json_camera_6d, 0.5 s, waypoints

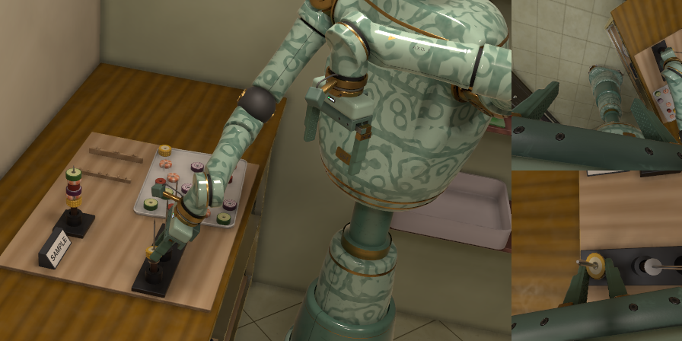R -226 184 1796, -59 68 44, 0 -54 84, 25. L 132 -35 1372, -12 83 54, -58 -50 64, 110. Base. Camera 1254, 12 -83 -54
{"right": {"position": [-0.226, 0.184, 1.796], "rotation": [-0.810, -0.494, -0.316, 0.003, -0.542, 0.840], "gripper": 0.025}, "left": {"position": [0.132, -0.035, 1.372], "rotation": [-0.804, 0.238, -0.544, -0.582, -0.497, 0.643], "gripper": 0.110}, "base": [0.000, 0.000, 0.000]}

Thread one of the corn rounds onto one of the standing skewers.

{"right": {"position": [-0.221, 0.196, 1.804], "rotation": [-0.809, -0.495, -0.318, 0.002, -0.542, 0.840], "gripper": 0.017}, "left": {"position": [0.132, -0.035, 1.372], "rotation": [-0.804, 0.238, -0.544, -0.583, -0.497, 0.643], "gripper": 0.110}, "base": [0.000, 0.000, 0.000]}
